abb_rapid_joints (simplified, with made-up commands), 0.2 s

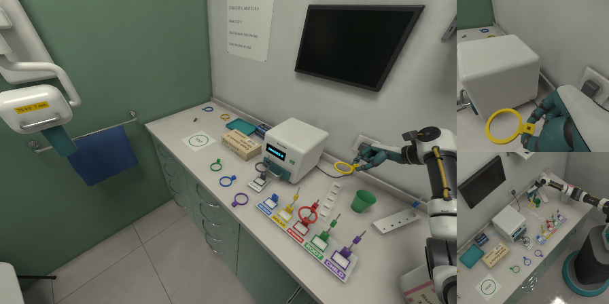R joints 42 48 64 72 -80 1, 552 -499 199, 4 54 -84, 99 -11 -3, 4, tips 16 32 124, 16 60 126, 7 44 66, -10 42 60, -21 40 54. Torso joints 456. Base. Camera 77 -9 669, 77 -2 -64, -3 -100 0
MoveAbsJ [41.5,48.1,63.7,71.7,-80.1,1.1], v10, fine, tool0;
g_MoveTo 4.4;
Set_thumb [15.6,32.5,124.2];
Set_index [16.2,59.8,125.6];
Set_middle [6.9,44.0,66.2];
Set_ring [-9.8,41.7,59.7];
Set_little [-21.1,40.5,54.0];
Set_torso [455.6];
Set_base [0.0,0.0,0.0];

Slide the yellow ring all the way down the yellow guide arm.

MoveAbsJ [40.8,47.6,65.5,73.2,-81.5,0.7], v80, fine, tool0;
g_MoveTo 0.0;
Set_thumb [16.3,37.2,123.1];
Set_index [16.6,54.6,124.4];
Set_middle [6.7,43.9,66.9];
Set_ring [-9.9,41.7,59.7];
Set_little [-20.7,40.5,54.0];
Set_base [-0.1,0.0,0.0];
